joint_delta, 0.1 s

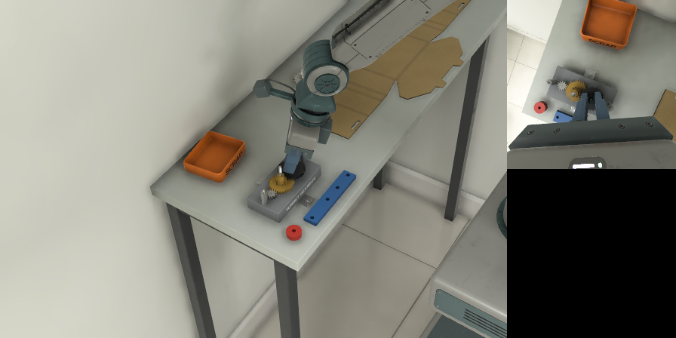R joints 5 13 34 123 -14 30 10, 466 200 56, 25 14 -96, 48 -88 0, 13. Torso joints 371. Camera -96 917 961, 48 -52 -71, -79 -61 -8

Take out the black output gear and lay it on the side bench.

R504495504497507508494487
